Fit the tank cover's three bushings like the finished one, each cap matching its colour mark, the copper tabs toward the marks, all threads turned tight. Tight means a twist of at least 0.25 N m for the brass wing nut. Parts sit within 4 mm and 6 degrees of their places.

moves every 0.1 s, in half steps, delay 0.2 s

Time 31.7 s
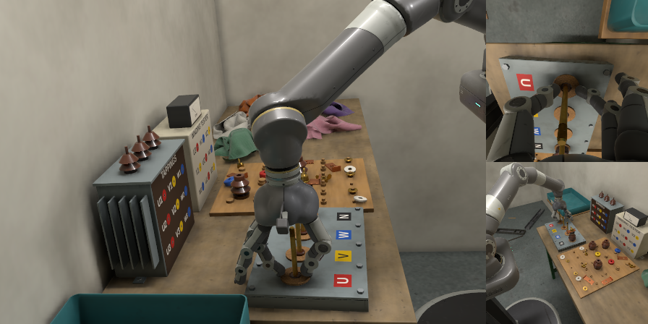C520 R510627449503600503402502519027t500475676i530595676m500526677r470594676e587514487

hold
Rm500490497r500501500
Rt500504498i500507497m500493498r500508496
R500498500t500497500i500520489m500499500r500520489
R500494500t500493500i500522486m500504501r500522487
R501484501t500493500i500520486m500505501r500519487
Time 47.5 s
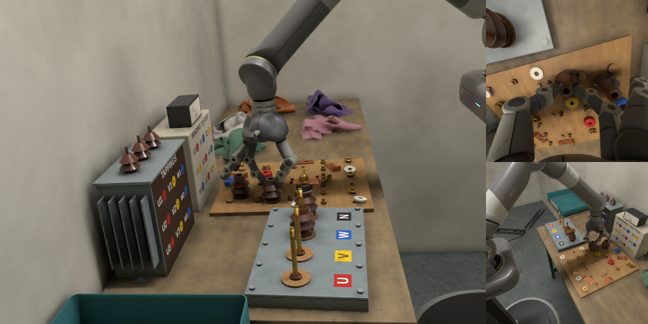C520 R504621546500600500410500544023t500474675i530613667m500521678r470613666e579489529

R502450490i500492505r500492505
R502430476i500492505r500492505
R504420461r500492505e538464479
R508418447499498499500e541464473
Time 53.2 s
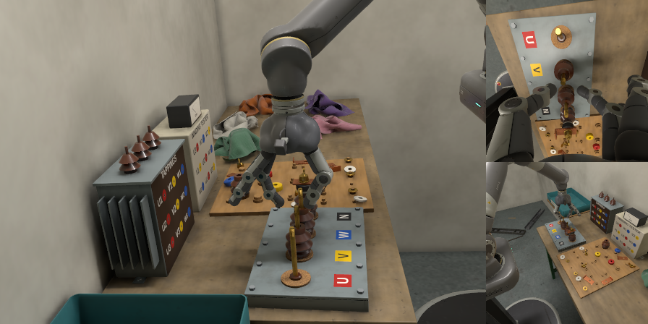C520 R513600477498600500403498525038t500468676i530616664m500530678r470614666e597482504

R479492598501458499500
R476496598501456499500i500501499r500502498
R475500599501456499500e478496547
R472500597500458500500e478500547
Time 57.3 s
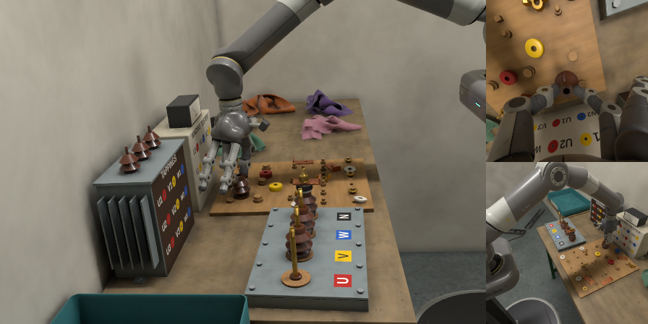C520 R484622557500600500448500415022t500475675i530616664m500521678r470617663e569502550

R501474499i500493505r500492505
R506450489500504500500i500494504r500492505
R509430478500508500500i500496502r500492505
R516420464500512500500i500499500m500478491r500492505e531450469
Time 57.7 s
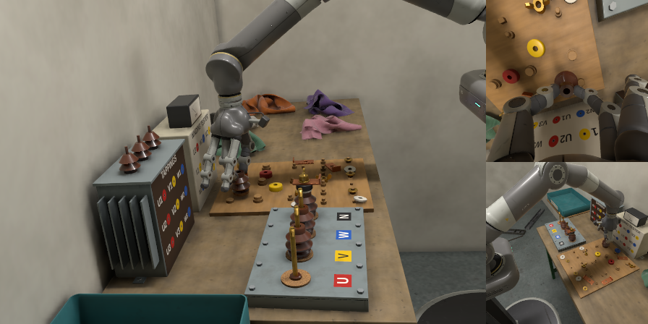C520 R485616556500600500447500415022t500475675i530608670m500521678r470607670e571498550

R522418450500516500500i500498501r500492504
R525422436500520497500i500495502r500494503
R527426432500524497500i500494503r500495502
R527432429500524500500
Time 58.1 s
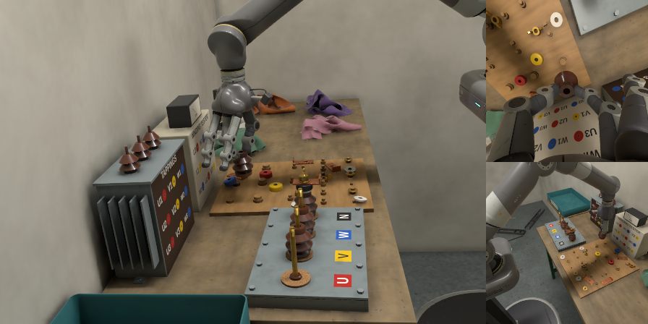C520 R489598546500600500437499422022t500475675i530604672m500521678r470598675e578486542

R527434423500524500500i500495502r500497501
R526442419500526497500
R528454415500528497500i500495502
R528472409499530499500
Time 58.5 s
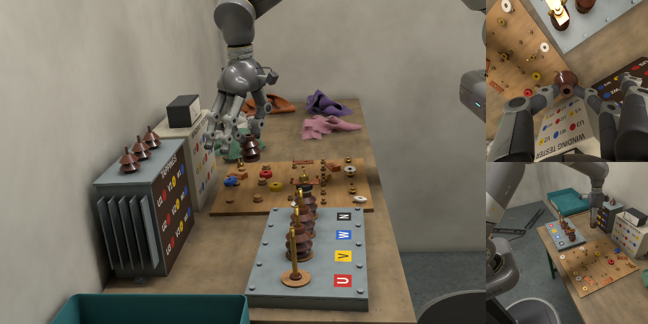C520 R495584529500600500423500436022t500475675i530597675m500521678r470595676e587478534

R528484403500532500500
R527494402500532500500
R524498402499530499500
R522500400499530499500
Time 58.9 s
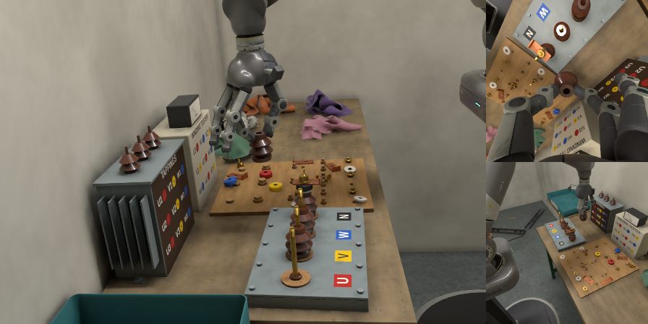C520 R501580508500600500410500457022t500475675i530595676m500521678r470595676e593476524

R521500402500532500500
R520500400500532500500
R517498400500530500500
R514498400499530501500
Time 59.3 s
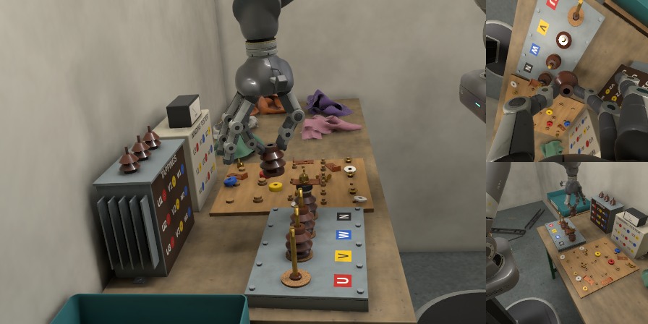C520 R506580485500600500402500480022t500475675i530595676m500521678r470595676e595478514

R514500400497532500500e506528445
R511500403499530499500e504534445
R508504408500528500500
R506510427499524501500
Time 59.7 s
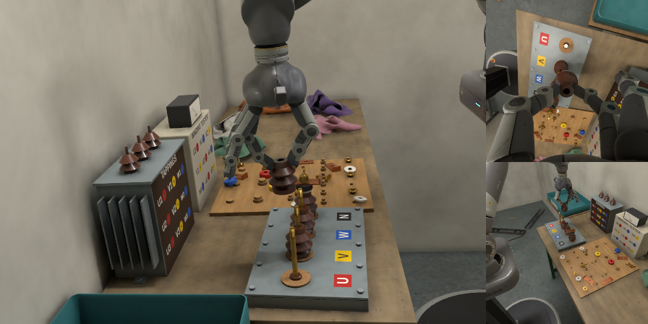C520 R509580463500600500400500504022t500475675i530595676m500521678r470595676e596484502

R505518446499516501500
R503520468500510500500
R501522483
R500516497
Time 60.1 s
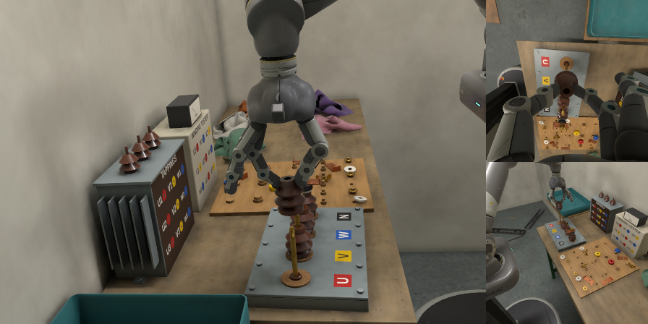C520 R510583450500600500402500518022t500475675i530595676m500521678r470595676e595491495

R501506501499500501500
hold
R500500500
hold
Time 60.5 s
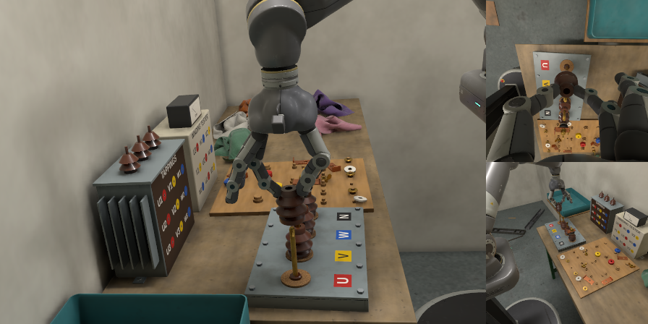C520 R511586449500600500402500519022t500475675i530595676m500521678r470595676e595492494

hold
R501500501500500503500
R501504501503502506500
R501508501
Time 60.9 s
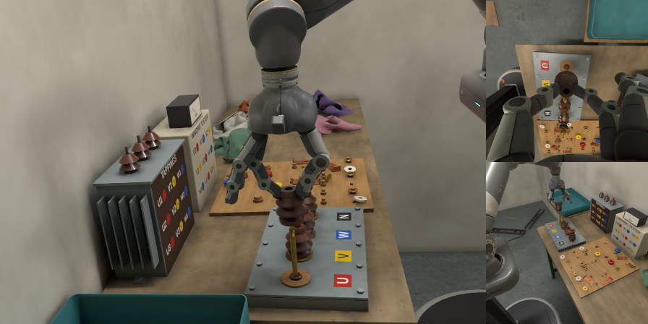C520 R510586449499600500402499519022t500475675i530595676m500521678r470595676e596491494

R500514500
R500522500
R500528500
R501538501
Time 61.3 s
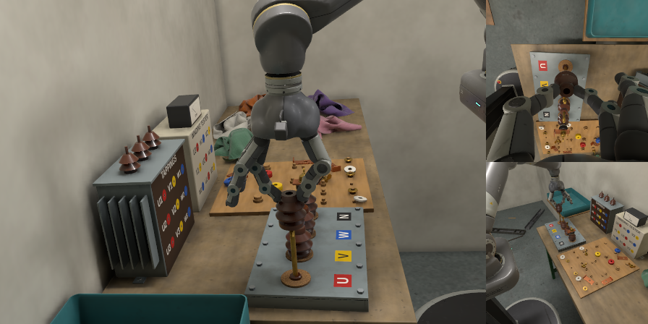C520 R510590449497600501402497520022t500475675i530595676m500521678r470595676e596492493

R500548500
R500560500
R500570500
R501566501
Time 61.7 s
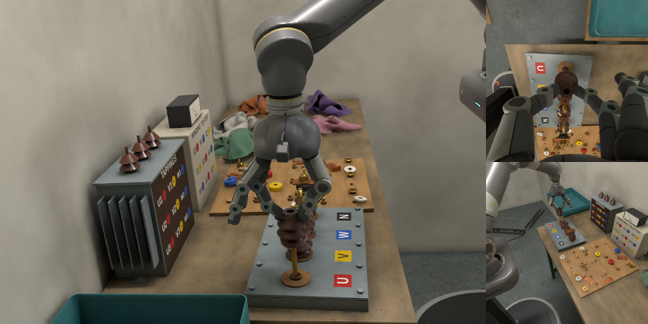C520 R510601449497600501402497520022t500475675i530595676m500521678r470595676e594496492

R501552501
R500536500
R500526500
R500516500
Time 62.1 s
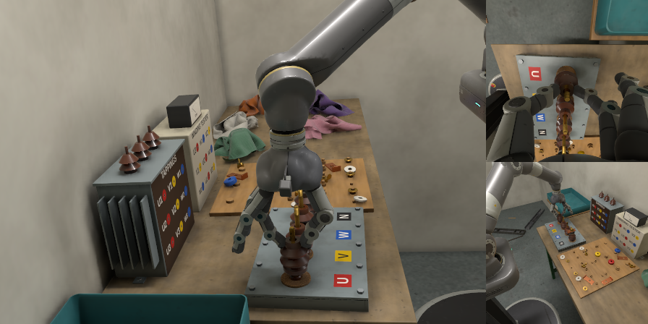C520 R511613449497600501402497520022t500475675i530595676m500521678r470595676e592502490

R501508501
hold
R500500500
hold
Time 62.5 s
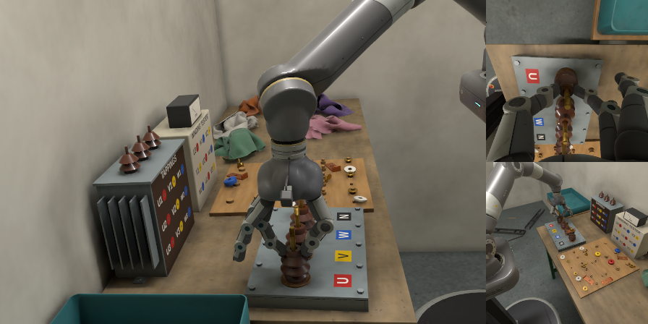C520 R511616449497600501402497520022t500475675i530595676m500521678r470595676e591503490

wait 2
Rt500510497m500483494
R500498500t500503499m500494498
R500496500t500499500m500501500
R499494501t500498500m500502500
R500486503t500497500m500503500
R501480501t500496500m500504500
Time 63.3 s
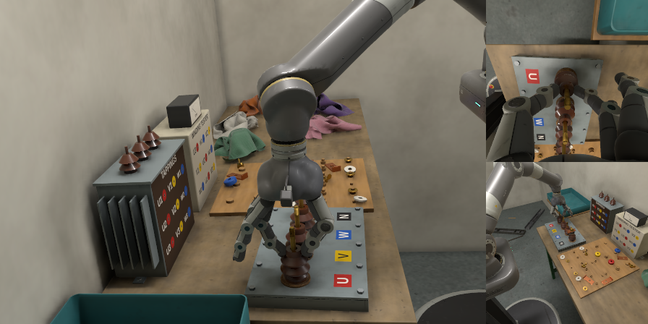C520 R510616449497600501402497520025t500474675i530595676m500522678r470595676e591502490

R500476500t500494500i500514493m500506500r500514493
R500478500t500497500i500520489r500517491
Ri500522486r500521488
Ri500516489r500517488
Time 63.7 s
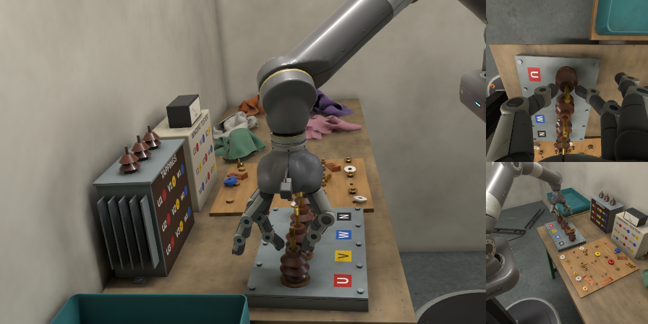C520 R510611449497600501402497520034t500469675i530601673m500527678r470601673e592500490

R500500500i500511491r500513490
Ri500507494r500506495
Rt500499501m500501500r500505496
Rt500491504i500505496m500509503
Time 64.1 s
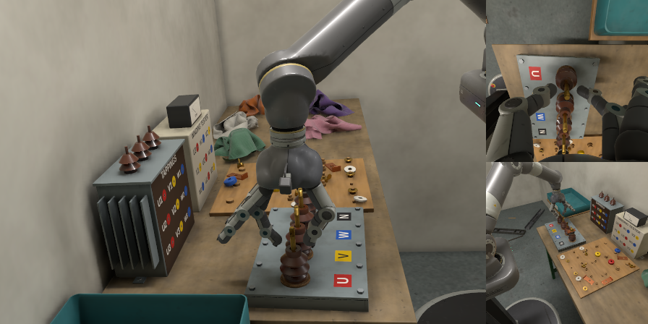C520 R510610449497600501402497520037t500469675i530622660m500529678r470619662e592500490

Rt500471507m500528505r500502498
Rt500452503m500548502r500502498
Rt500448497i500501499m500547498r500503497
Rm500536494r500504496
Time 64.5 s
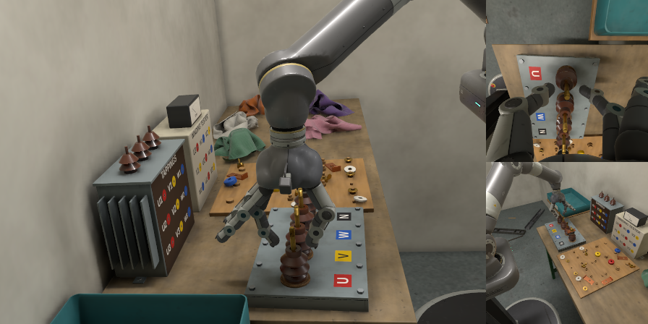C520 R511610449497600501402497520069t500454681i530624658m500546683r470622660e592500490

hold
Rt500490497
Rm500503499r500504496
R501498501t500502499m500496500r500503497
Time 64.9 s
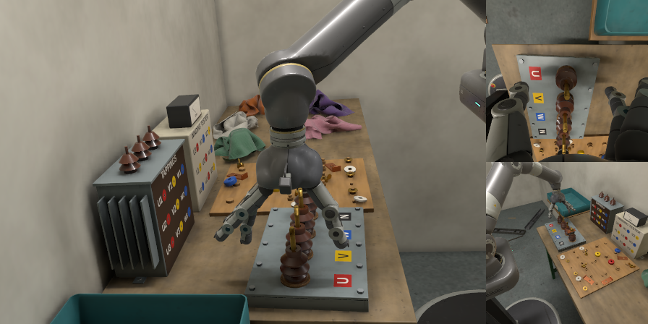C520 R511610449497600501402497520152t500411677i530625657m500589678r470622660e592500490

R505488509499498501500t500512499m500488500
R511474520t500511499m500488500
R522460539500500503500t500510499m500489500
R535454555498500504500t500508500m500489500
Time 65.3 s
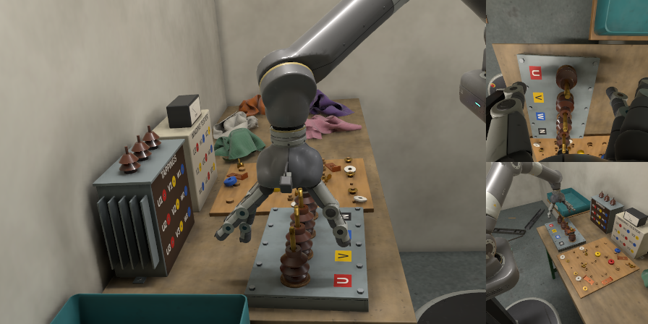C520 R511609451497600500402497519143t500416677i530625657m500582678r470621660e594496492

R545464573498498504500t500507500m500489500
R552482586498496504500t500506500m500489500
R554496589498498504500t500507500m500489500
R554498589500498506500t500507500m500488500
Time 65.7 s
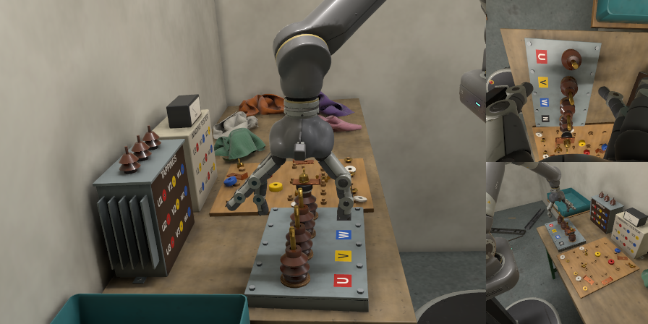C520 R519601464493600499402493518120t500425677i530625657m500568678r470621660e603479501

R554500591500498506500t500508499m500488500
R554500591498498504500t500508499m500488500
R556500590498498504500t500509499m500488497
R556502590498498504500t500509500m500488492
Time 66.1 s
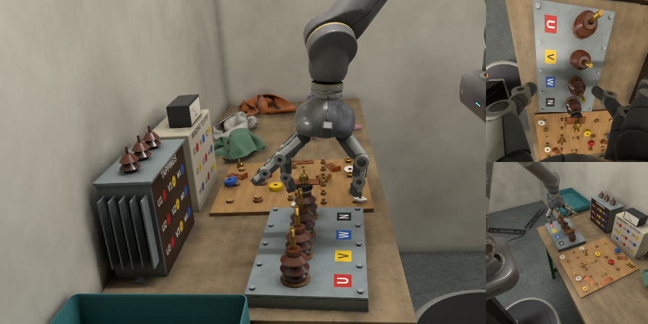C520 R531600485488599497402489516099t500433676i530625657m500555678r470621660e612466513

R554506589500498503500t500509500m500488486
R553512590501498504500t500510500m500488485
R552522588500498506500t500510500m500489490
R553530587498498504500t500511496m500495495
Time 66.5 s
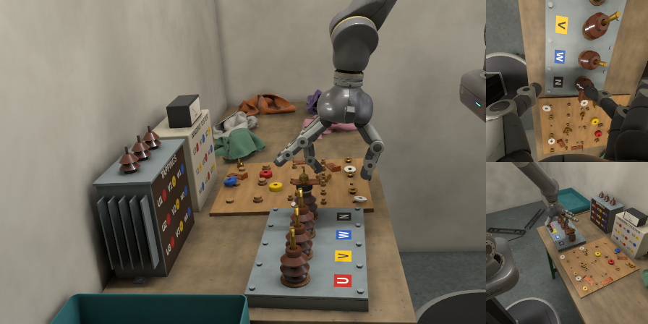C520 R543601505484599495402485515073t500442676i530625657m500538668r470621660e619459525

R550538584498496504500t500512490e500494541
R546544577498498504500t500512485m500497499e489500535
R536540557500500503500t500512485e479504530
R522536539500498503500t500510490e472508531
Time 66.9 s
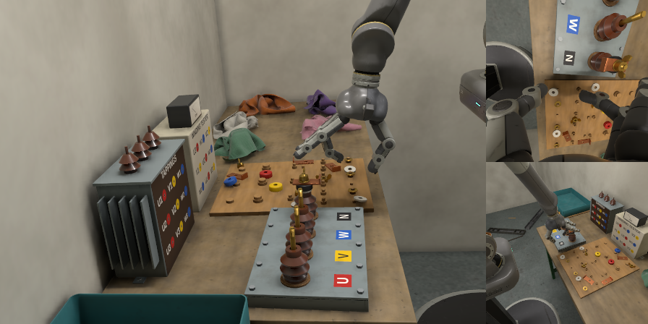C520 R555609524480598493403481512051t500456670i530625657m500531660r470621660e619457535

R519536532t500507496m500499500
R516538526t500497505i500498501m500495499r500503497
R512540519t500494504i500500499m500499500r500504496
R507538510t500499499i500501499
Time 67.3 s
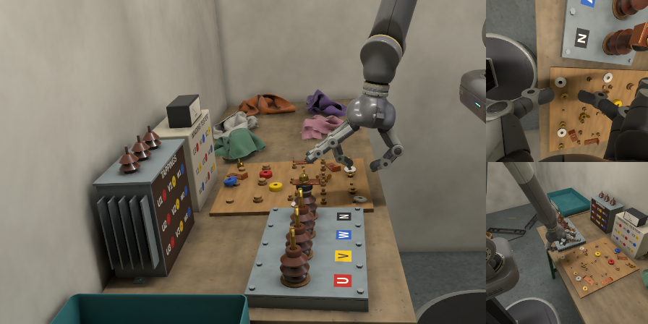C520 R560617533478597493403479512037t500468657i530624657m500529660r470621660e612459544

R501530504499500501500t500503497
R500518500
R500508500
Rt500503499
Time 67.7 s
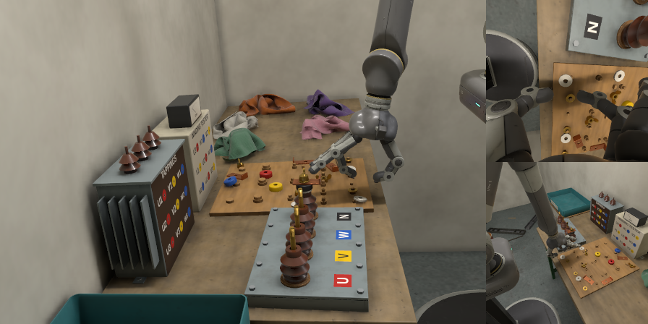C520 R561625535478597492403479512038t500466658i530625656m500527660r470620661e604463551

R500502500
hold
hold
Rt500501500
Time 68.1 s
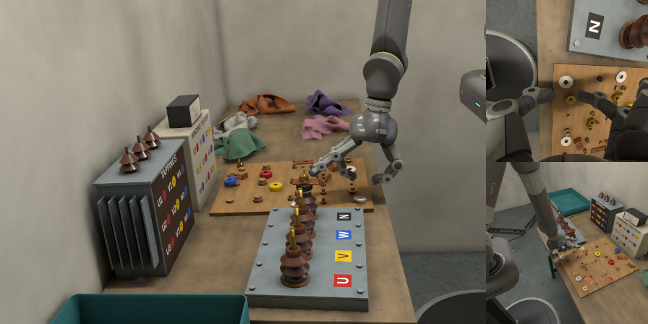C520 R561625535478597492403479512036t500468658i530625657m500527660r470620661e603464552

R497506500
R494516500497500500500
R492528497
R492536497499500499500
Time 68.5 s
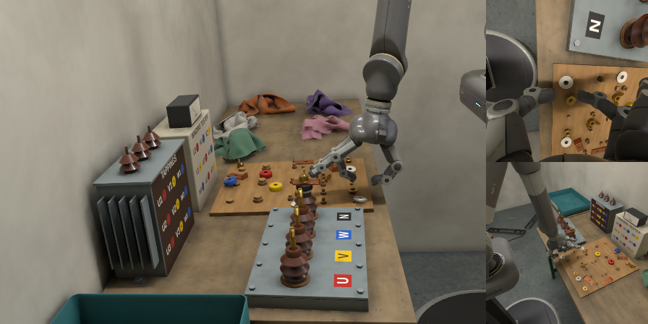C520 R561627534478597491403479512035t500469658i530625657m500527660r470620661e601465554

R493532495
R494526497
R497518500e481518523
R497510500t500504500m500496500e488512519
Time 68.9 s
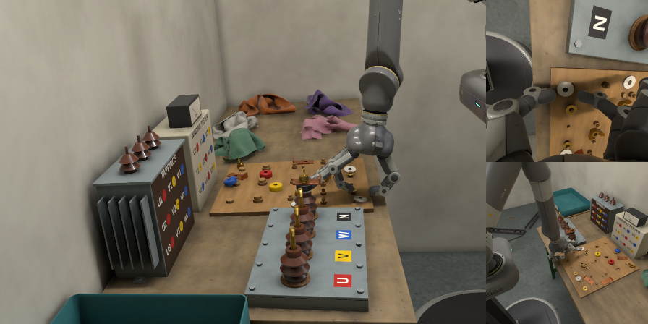C520 R559634534479597491403480512035t500469658i530625657m500527660r470620661e593472557

R499506501t500505500m500495500e494506508
Re497504503
Rt500504500m500495500
R500500500t500503500m500495500
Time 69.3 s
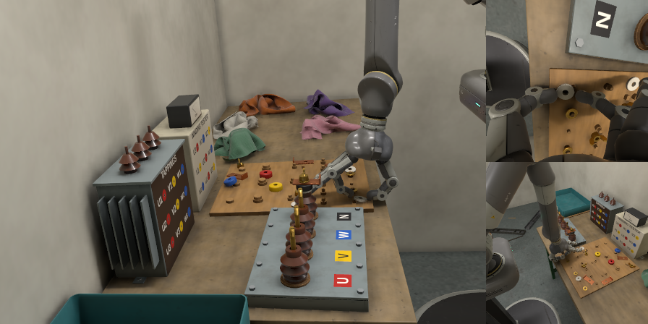C520 R559636534478597491403480512027t500473658i530625657m500523660r470620661e591473559

Rt500503500m500495500
Rt500499500m500500501
Rt500500498i500498502m500497498r500503497
Rt500502498i500493506m500494497r500500499
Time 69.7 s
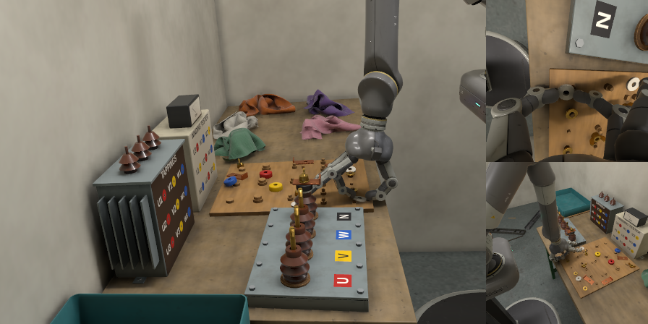C520 R559636534478597491403479512022t500475659i530625657m500520661r470620661e591473559

Rt500505498i500493506m500491496r500496503
Rt500506498i500492506r500494505
R500498500i500492506r500495504
R500488500i500492506r500496502
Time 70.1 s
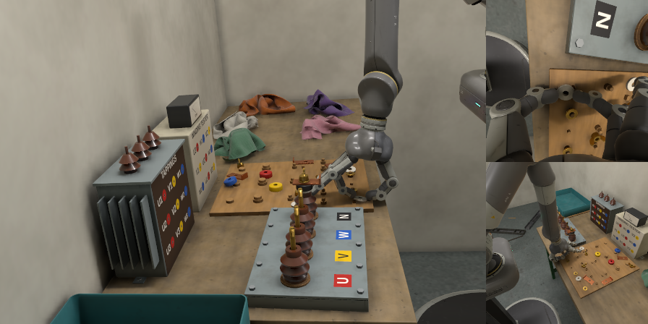C520 R558636534478597491403479512022t500474658i530618663m500520660r470613667e591473560

R500476500i500492505r500497502
R500454500i500492505
R500436500i500492505r500494503
R496434493i500492505r500496503
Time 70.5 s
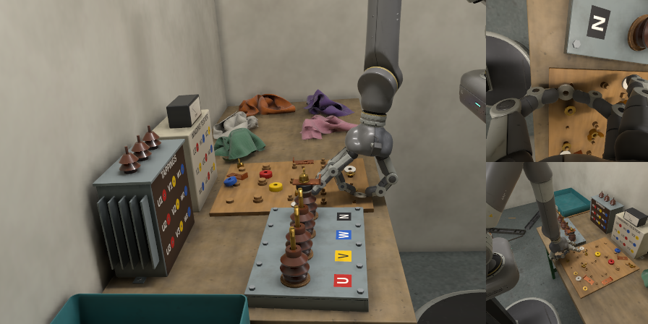C520 R558630534478597491403479512022t500474658i530608669m500520660r470609669e597468556

R491442487500500497500i500492505r500496502e561464433
R485446487i500494503r500496502e555472441
R481446482503502497500r500501499e549478450
R476446474503502497500e544484459
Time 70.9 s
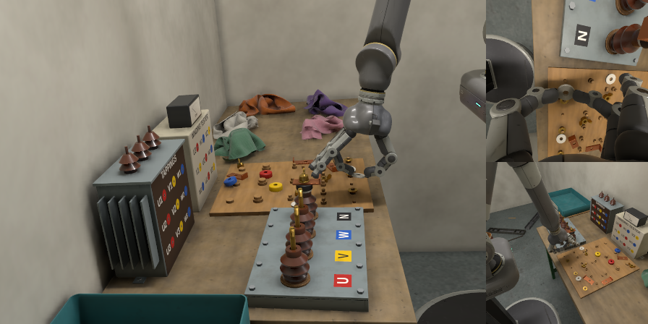C520 R557616532479597490403480512022t500474658i530599675m500520660r470602674e612459543

R469446469503502494500i500497501e535488467
R461444460505502493500
R450442448506502492500
R442450437505504490500
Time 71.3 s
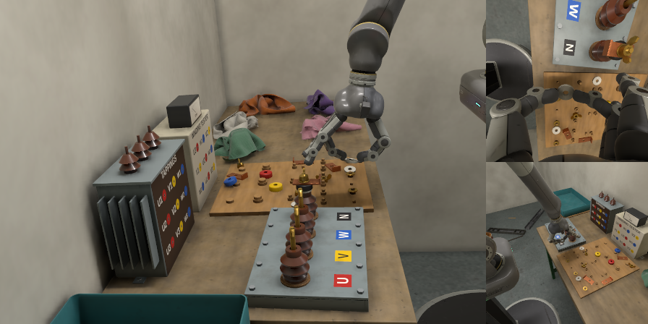C520 R550604524482598493402483514022t500474658i530596676m500520660r470602674e620456535

R433464431505504490500
R429480426506504489500
R429494426507504490500
R431502428506504492500
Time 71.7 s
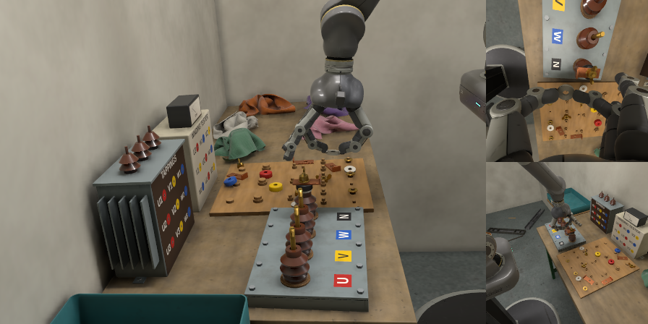C520 R536595509490600498402491516022t500474658i530595676m500520660r470603674e615461525

R436504431503504492500
R444508443505502493500
R458516454503502494500
R474522469
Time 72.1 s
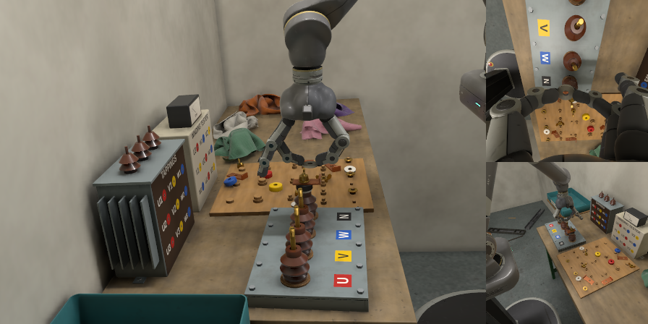C520 R522596495498600503402497519022t500474658i530595676m500520660r470603674e603472514

R486524485
R494516497499500501500
R499510501
R500504500
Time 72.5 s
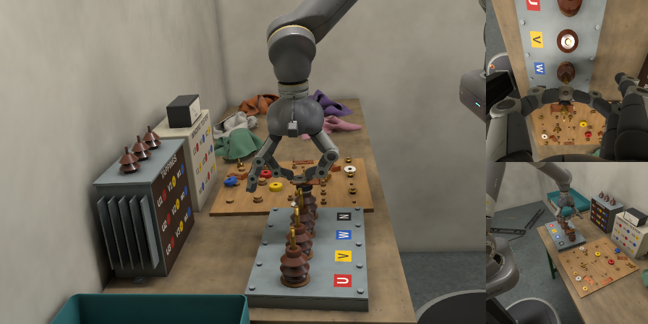C520 R518601490499600503402499519022t500474658i530595676m500520660r470603674e598477510

hold
hold
R501502501
R501506501501500499500
R500510500
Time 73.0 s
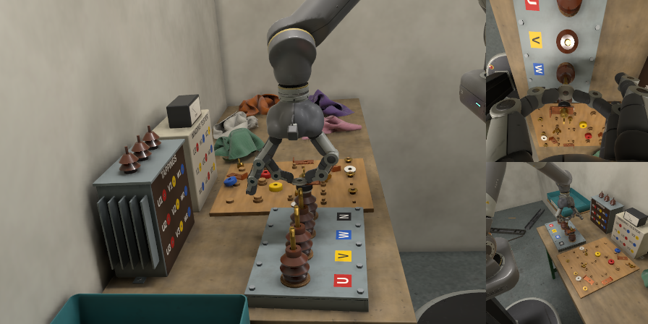C520 R518602490499600503402498519022t500474658i530595676m500520660r470603674e598477510

R500514500
R501520501
R500528503
R499536501
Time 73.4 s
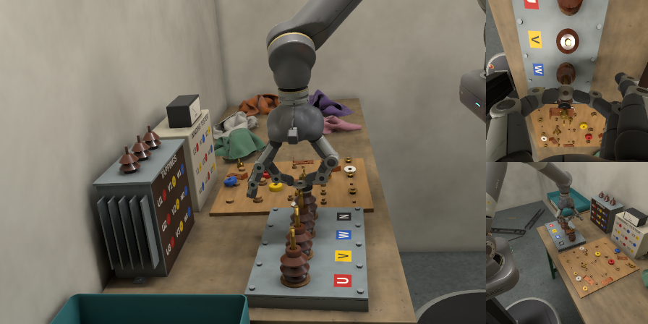C520 R518604490500600504402499519022t500474658i530595676m500520660r470603674e596479509

R500542500
R500536500
R500526500
R500516500
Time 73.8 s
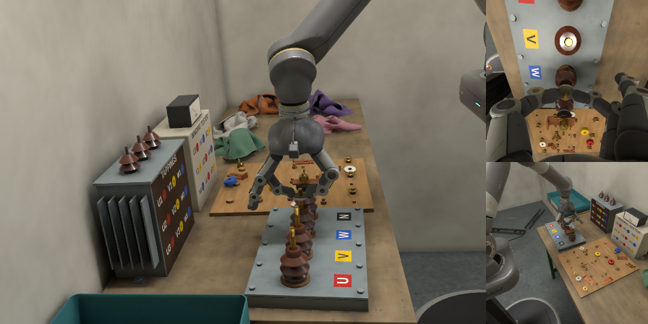C520 R518613490500600504402499519022t500474658i530595676m500520660r470603674e593483508

R500510500
hold
hold
Rt500505498m500494498r500504497
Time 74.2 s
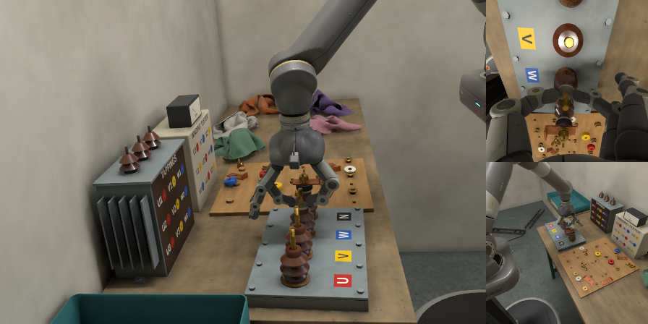C520 R518616490500600504402499519022t500474658i530595676m500520660r470603674e592484507

R500498500t500502499m500498499r500502499
R501496501t500499500m500501500r500501500
R501494501
R501488507500496500500t500497500m500502500
